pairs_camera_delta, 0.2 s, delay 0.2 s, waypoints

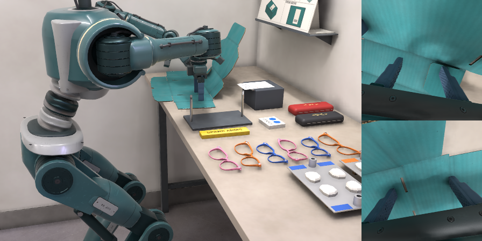R 71 -106 1574, 2 93 36, 11 36 -93, 99. L 86 -190 1729, 61 78 14, 1 -19 98, 70. Base. Camera 484, -1 -93 -36

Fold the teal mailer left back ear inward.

R: position x=-1 y=+11 z=+4 rotation rx=-0.4 ry=+0.1 rz=+0.4 grip=+1 | L: position x=-12 y=-12 z=+6 rotation rx=+0.0 ry=+0.3 rz=-0.3 | base forward=+0 left=+0 turn_left=+0.0
